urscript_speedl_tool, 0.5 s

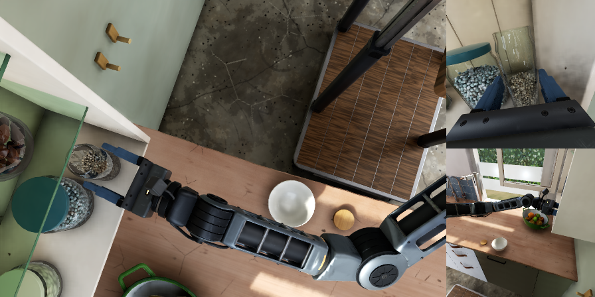R -232 806 58, -91 8 42, 42 -1 91, 67. Camera 2129, -1 99 11, 100 1 0

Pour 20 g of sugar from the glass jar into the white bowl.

speedl(in_tool([0.004, 0.001, 0.052, 0.00, -0.01, 0.00]), a=5)
rq_move(73)
